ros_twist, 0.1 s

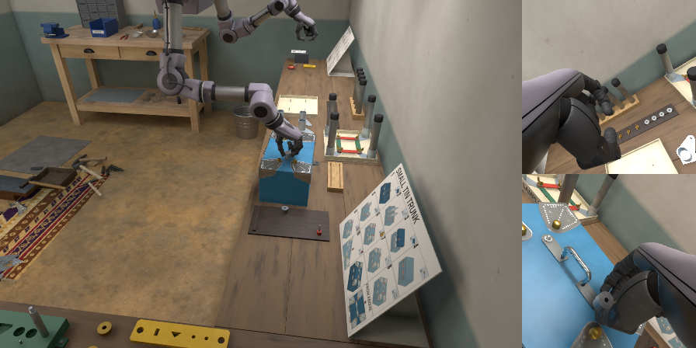R 436 -352 975, 0 0 -100, 94 34 0, 18, tips 14 27 124, 22 61 125, 5 59 125, -11 40 65, -27 38 59. L 461 359 1203, 5 0 -100, -100 -8 -5, 7, tips 15 -31 108, 22 -62 109, 5 -43 74, -11 -40 66, -27 -38 59. Base. Camera 493 -1488 1623, -12 83 -55, 99 14 0

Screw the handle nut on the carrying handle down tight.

right_twist: {linear: {x: 0.000, y: 0.000, z: 0.000}, angular: {x: -0.03, y: 0.06, z: -1.88}}
right_gripper: {position: 0.002}
right_thumb: {thumb_x: 0.004, thumb_y: 0.016, thumb_z: -0.006}
right_index: {index_x: -0.005, index_y: -0.015, index_z: -0.009}
right_middle: {middle_x: 0.000, middle_y: -0.012, middle_z: -0.007}
right_ring: {ring_x: 0.000, ring_y: 0.000, ring_z: 0.000}
right_little: {little_x: 0.000, little_y: 0.000, little_z: 0.000}
left_twist: {linear: {x: 0.000, y: 0.000, z: 0.000}, angular: {x: 0.00, y: 0.00, z: 0.00}}
left_gripper: {position: 0.007}
left_thumb: {thumb_x: 0.000, thumb_y: 0.000, thumb_z: 0.000}
left_index: {index_x: 0.000, index_y: 0.000, index_z: 0.000}
left_middle: {middle_x: 0.000, middle_y: 0.000, middle_z: 0.000}
left_ring: {ring_x: 0.000, ring_y: 0.000, ring_z: 0.000}
left_little: {little_x: 0.000, little_y: 0.000, little_z: 0.000}
cmd_vel: {linear: {x: 0.000, y: 0.000}, angular: {z: 0.00}}
